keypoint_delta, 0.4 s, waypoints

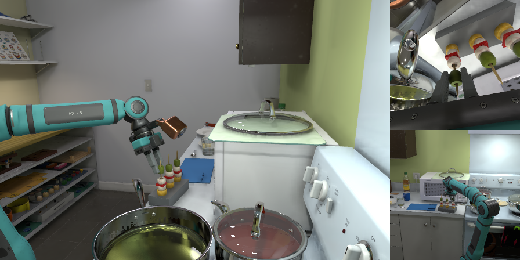R -133 357 928, 37 91 -21, 52 -1 86, 23. Base. Camera 491, 0 23 97, 100 2 0

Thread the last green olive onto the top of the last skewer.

R500517500503500504498500496 B500500500
